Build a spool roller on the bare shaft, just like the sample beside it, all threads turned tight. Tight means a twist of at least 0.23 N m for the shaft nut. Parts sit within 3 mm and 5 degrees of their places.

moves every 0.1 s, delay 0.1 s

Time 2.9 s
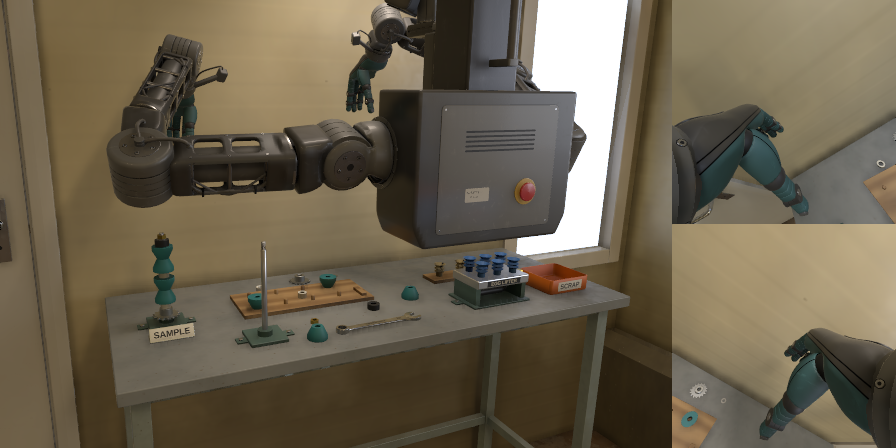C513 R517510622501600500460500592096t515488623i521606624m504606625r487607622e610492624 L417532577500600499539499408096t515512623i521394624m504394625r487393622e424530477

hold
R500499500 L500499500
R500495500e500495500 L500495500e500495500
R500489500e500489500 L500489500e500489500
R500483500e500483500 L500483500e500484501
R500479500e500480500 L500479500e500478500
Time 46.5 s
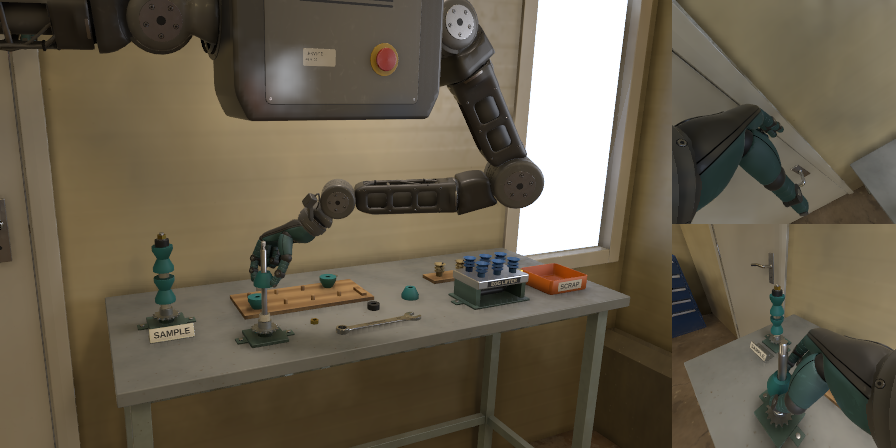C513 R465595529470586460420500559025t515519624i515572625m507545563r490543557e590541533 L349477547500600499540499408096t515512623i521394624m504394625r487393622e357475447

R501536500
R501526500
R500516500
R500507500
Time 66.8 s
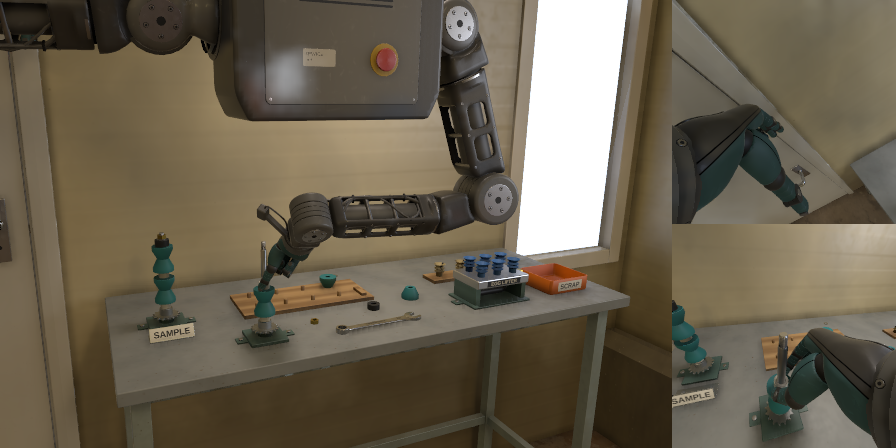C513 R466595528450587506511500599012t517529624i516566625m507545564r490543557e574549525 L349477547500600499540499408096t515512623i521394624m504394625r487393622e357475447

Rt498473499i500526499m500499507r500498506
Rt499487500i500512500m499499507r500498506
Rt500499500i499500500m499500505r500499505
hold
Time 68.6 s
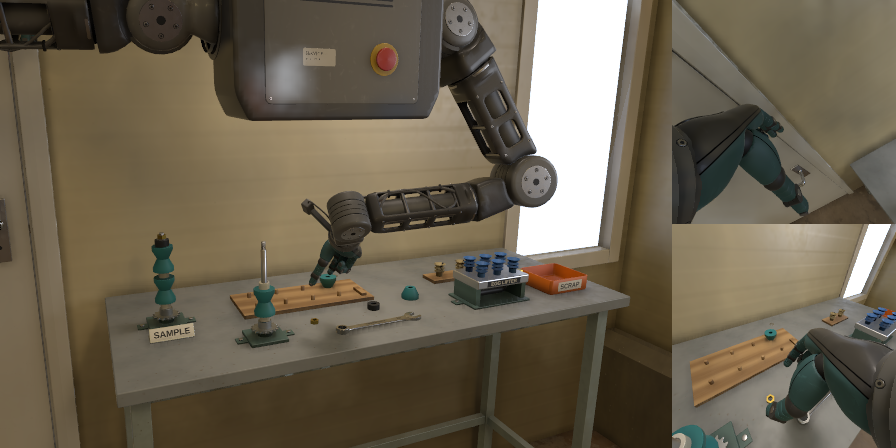C513 R497595542456586525550500587042t515508624i515586625m506543574r490541566e593540524 L349477547501600499540499408096t515512623i521394624m504394625r487393622e357475447

R545510528500519499500e518486504
R544511529500519500500e517487497
R543511530500519500500e515487489
R543513529500519500500e513489483
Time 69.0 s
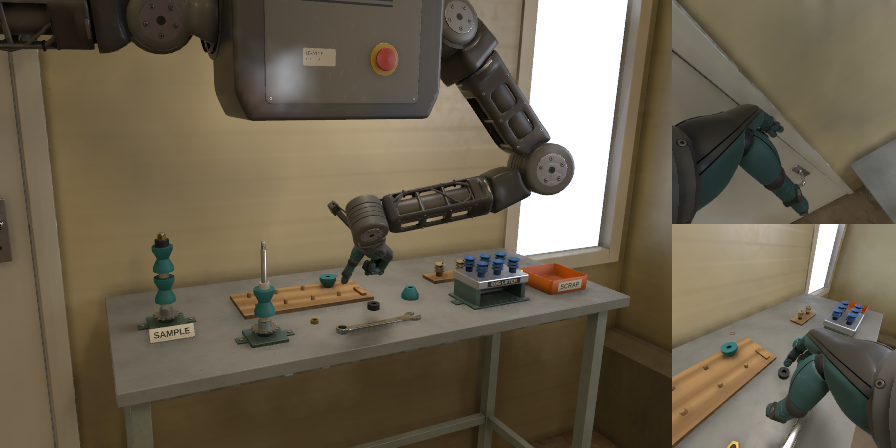C513 R516599554464587535571500570042t515508624i515586625m506543574r490541566e601534525 L349477547500600499540499408096t515512623i521394624m504394625r487393622e357475447

R543513530501519500500e509491480
R543515530501519499500e505495474
R541516530500519499500e498499468
R540518529500519500500e491504465
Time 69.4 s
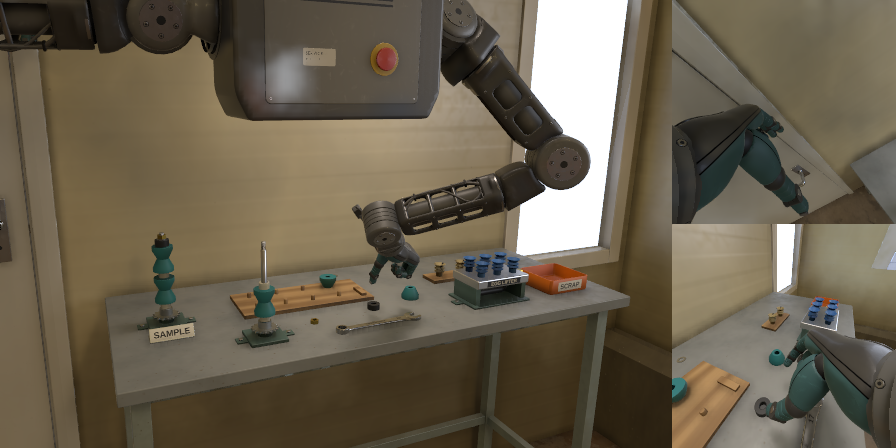C513 R534605566475586544587500549042t515508624i515586625m506543574r490541566e605530517 L349477547501600499540499408096t515512623i521394624m504394625r487393622e357475448

R535519526500517500500e485508468
R528520520500514500500e481511474
R516516512500509499500e484510483
R507508505
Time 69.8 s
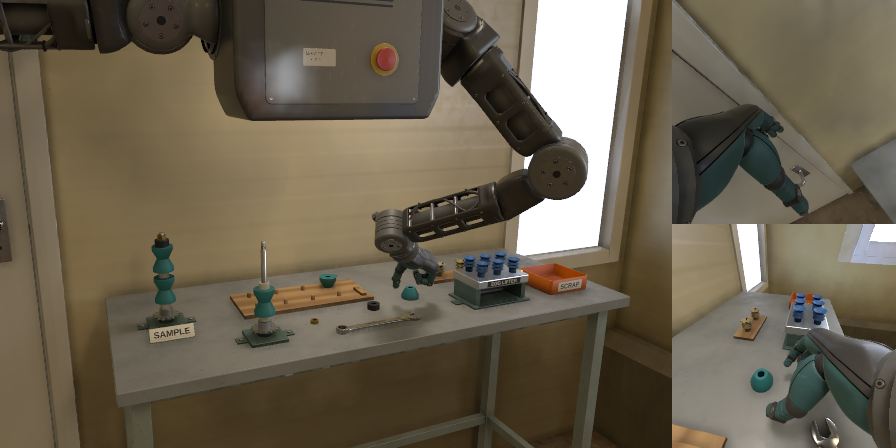C513 R550614577487587548597501525042t515508624i515586625m506543574r490541566e599533503 L349477547500600499540499408096t515512623i521394624m504394625r487393622e357475447

hold
hold
hold
R498506509t500502500i500497500
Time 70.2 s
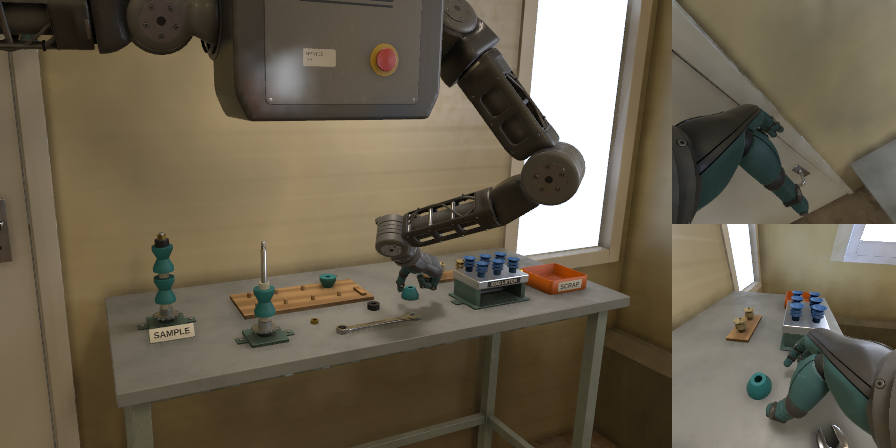C513 R551615578488587548597500524042t515508624i515586625m506543574r490541566e598534503 L349477547500600499540499408096t515512623i521394624m504394625r487393622e357475447

R497512517t500508500i500491500m500500499r500500499
R497515522500501501500t500502500i500497500m500501500r500499500
R497514519t500509500i500491500m500500498r500500499
R498511514t500499500i500502500m500500501r500500501
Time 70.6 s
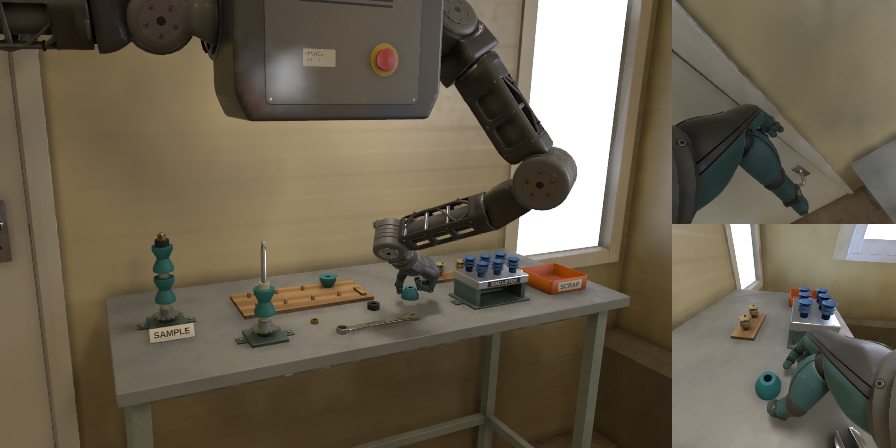C513 R550618584488587549597500523034t515513624i515579625m506543574r490540565e595537506 L349477547500600499540499408096t515512623i521394624m504394625r487393622e357475447

R497508510t500499500
R499505505t500497500m500500501
hold
hold
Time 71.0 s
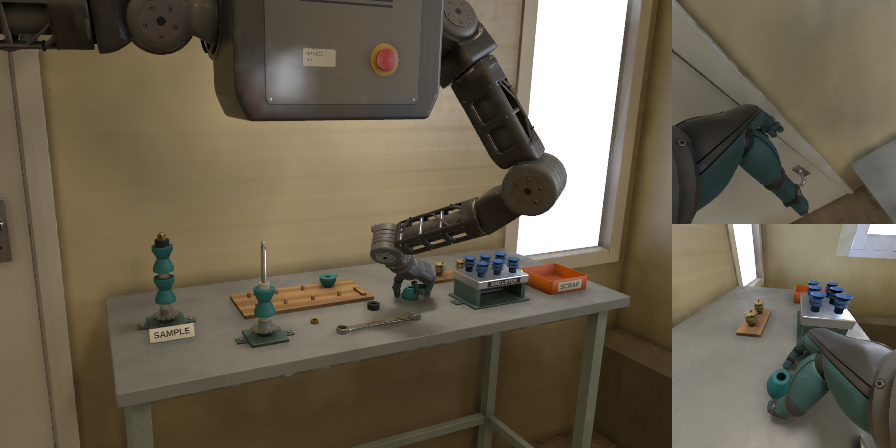C513 R549622588488587549597501523035t515513624i515581625m506543574r490540566e592539509 L349477547500600499540499408096t515512623i521394624m504394625r487393622e357475447

hold
Rt500506500i500495500
hold
Ri500495500
Rt500504500i500495500
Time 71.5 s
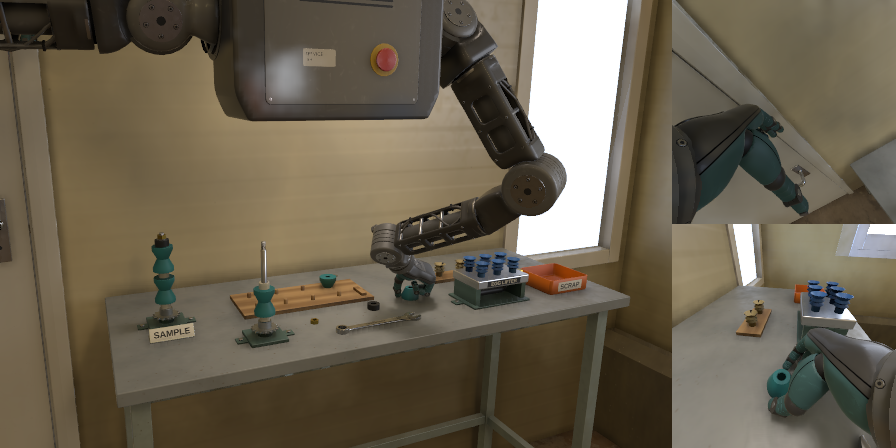C513 R549622588488587549597501523030t515516624i515578625m506543574r490540566e592539509 L349477547500600499540499408096t515512623i521394624m504394625r487393622e357475447

Rt500504500i500495500
Ri500495500
Ri500497500
Rt500509498i501491498m500500498r500500498
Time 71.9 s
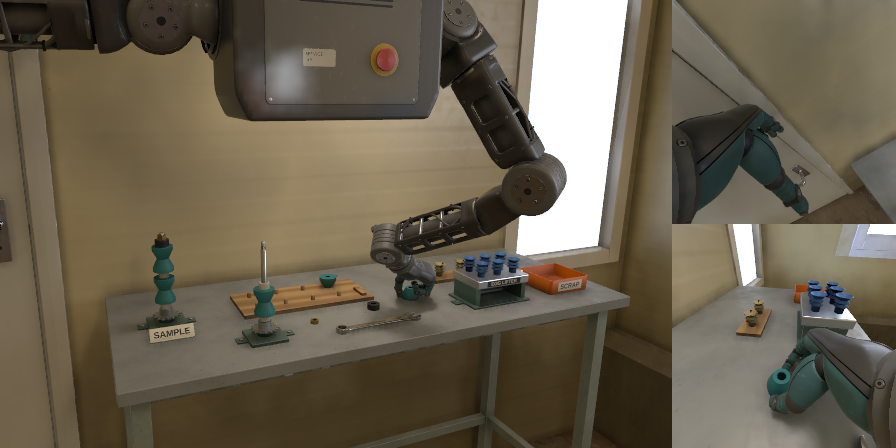C513 R549622588488587549597501523025t515519625i515574626m506543574r490540566e592539509 L349477547500600499540499408096t515512623i521394624m504394625r487393622e357475447

Rt501516497i502485497m500500497r500500497
Rt501517496i502484496m500500497
R499496499500499500500t501518496i502483496m500500497r500500497
R497487497500497499500m500500497r500500497
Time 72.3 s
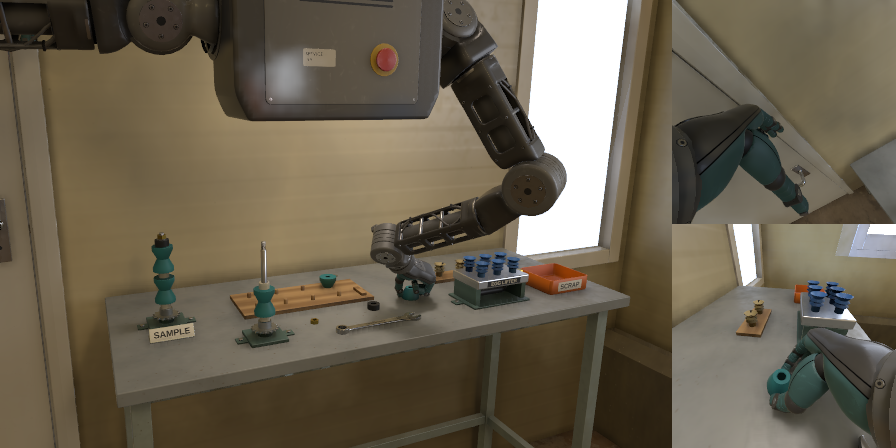C513 R549622588488587548597501523022t515521624i516572625m506543571r490540563e592539508 L349477547500600499540499408096t515512623i521394624m504394625r487393622e357475447

R491477491500493499500m500500497e514490499
R482470483500488500500m500500497r500500497
R474469474500484500500
R468470469500483500500m500500497r500501497
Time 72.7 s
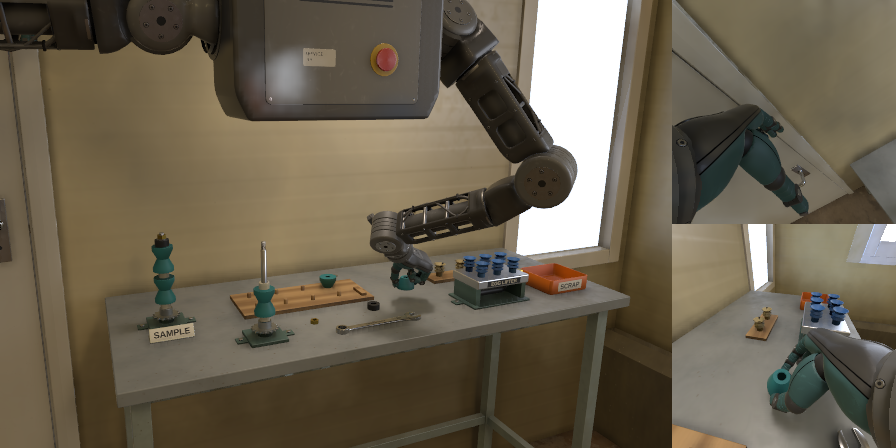C513 R544612583483587547594500535022t515521624i516572625m506543567r490541560e597536508 L349477547501600499540499408096t515512623i521394624m504394625r487393622e357475447

R465472468501482500500e512489495
R464473468501482500500m500500497r500501498e510490498
R465474467500482500500e508492498
R464475467500482500500m500501498r500501498e504495496
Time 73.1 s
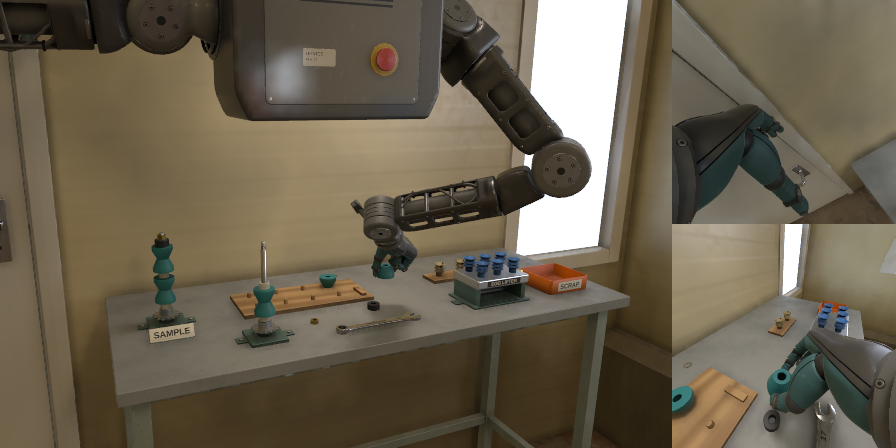C513 R528599568471587540580499559022t515521624i516572625m506544564r490542557e603530505 L349477547500600499540499408096t515512623i521394624m504394625r487393622e357475448

R463476467500482500500e502498497
R463476467500483501500
R463476468500483501500
R463476467499482500500
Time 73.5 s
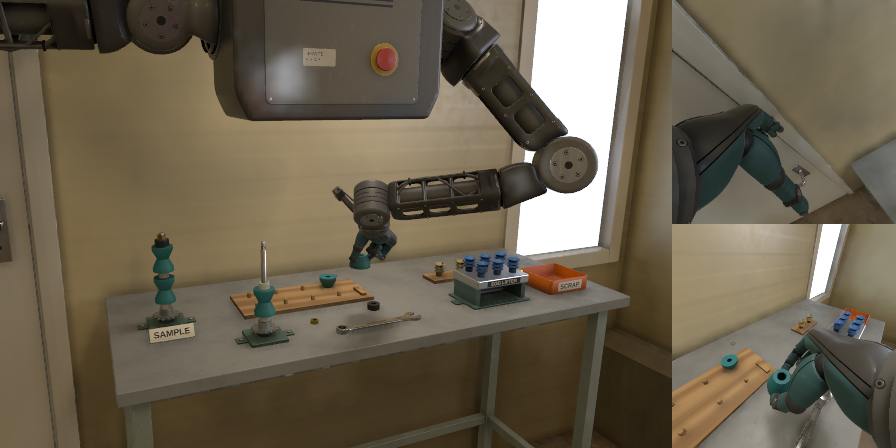C513 R514591556463587533566500575023t515521624i516572625m506544563r490542556e603530504 L349477547500600499540499408096t515512623i521394624m504394625r487393622e357475447

R462477468500482500500e494505497
R461477468500482500500e491507498
R461477469500482501500
R461477469499482501500
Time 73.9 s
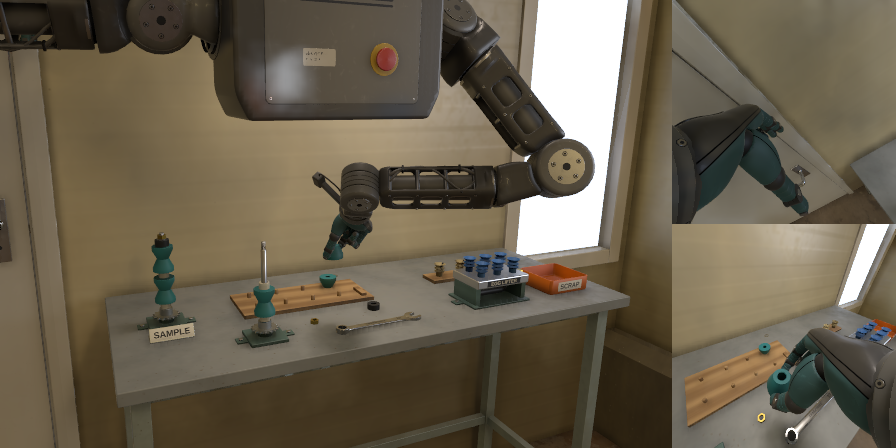C513 R499581543456587523545499589023t515521624i516572625m506544563r490542556e600532502 L349477547500600499540499408096t515512623i521394624m504394625r487393622e357475447

R461477470500482500500
R460476471500483500500
R462478476500484500500e479514496
R468481484499487501500
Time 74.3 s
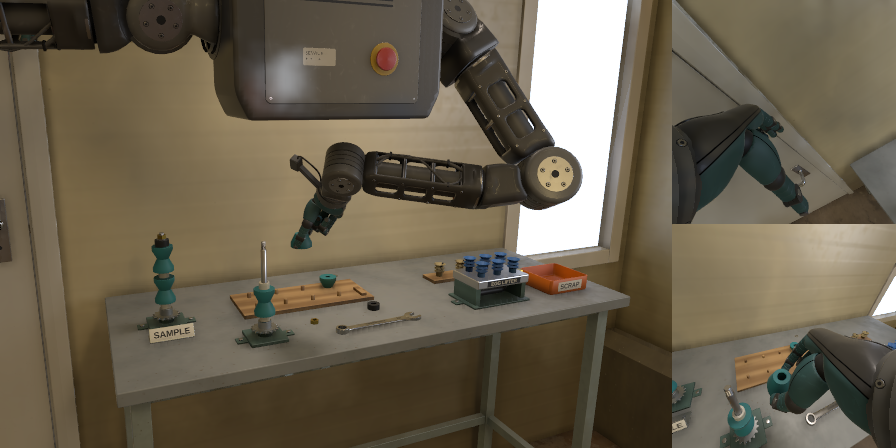C513 R480570529451587510520500598023t515521624i516572625m506544563r490542556e590537497 L349477547500600499540499408096t515512623i521394624m504394625r487393622e357475448

R479487492500491501500
R490493496
R498499499500498500500
hold
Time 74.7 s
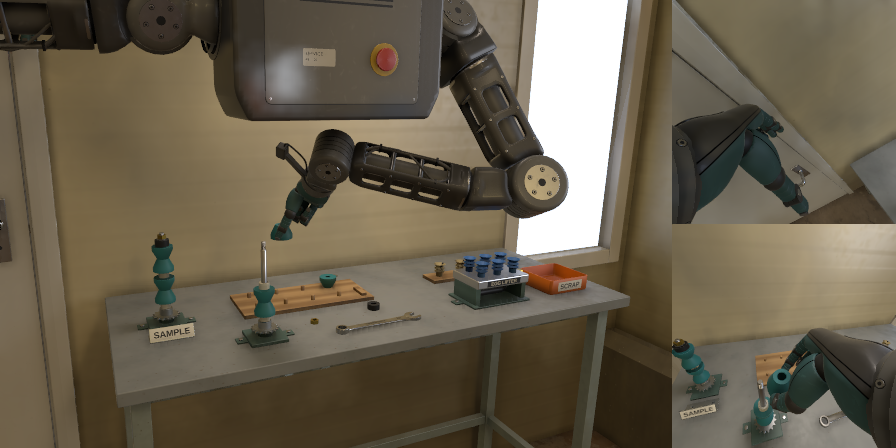C513 R475567526450587506512500599023t515521624i516572625m506544563r490542556e587540497 L349477547500600499540499408096t515512623i521394624m504394625r487393622e357475447

hold
R489500501
R479502503
R475504504
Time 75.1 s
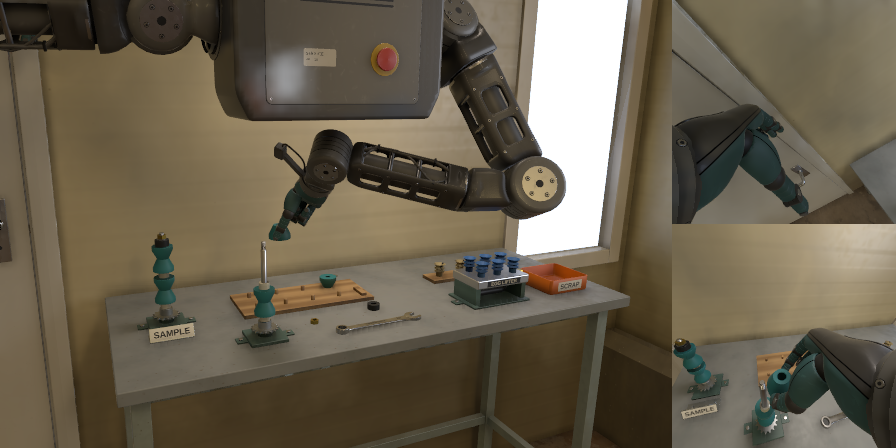C513 R472567527450587506511500599023t515521624i516572625m506544563r490542556e586540497 L349477547501600499540499408096t515512623i521394624m504394625r487393622e357475447

R480507504
R489510502
R496513501t502517496i501483496m500501500r500501500
R501515500
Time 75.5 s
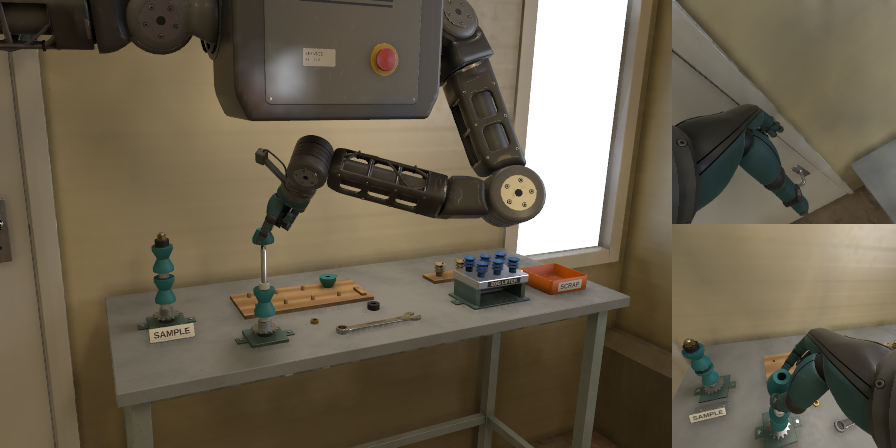C513 R465570528450587506511500599023t515521624i516572625m506544563r490542556e577544496 L349477547500600499540499408096t515512623i521394624m504394625r487393622e357475447

R501516500
R500521500e502501507
R500527500e502502508
R501533500e501502508
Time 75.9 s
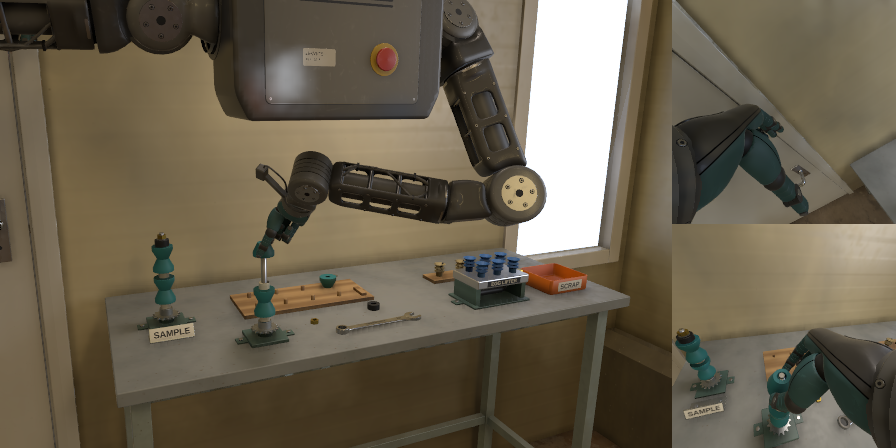C513 R465578528450587506511500599023t516521624i514572625m506545563r490543556e578544497 L349477547500600499540499408096t515512623i521394624m504394625r487393622e357475447

R501533500
R500526500
R500517500
R500508500
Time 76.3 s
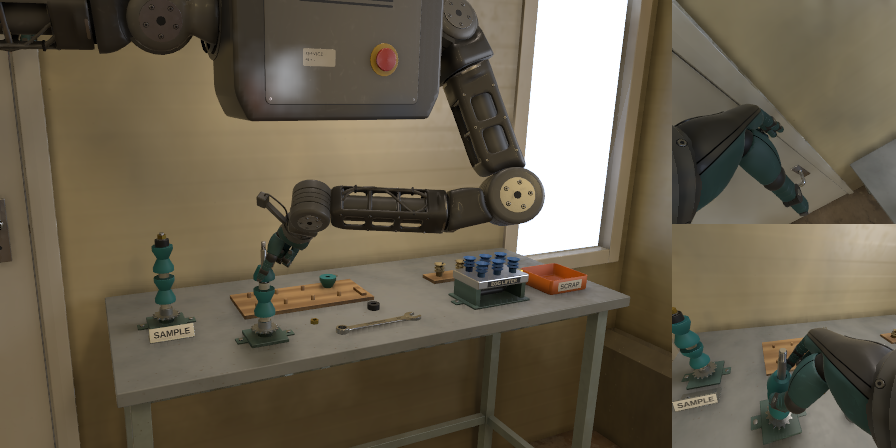C513 R465590528450586506511500599023t517521624i514572625m506545563r490543556e578544500 L349477547500600499540499408096t515512623i521394624m504394625r487393622e357475447

hold
R501501500
Rt499517496
Rt499513498i502487498
Rt500504499i501496499
Rt500499500i500501500
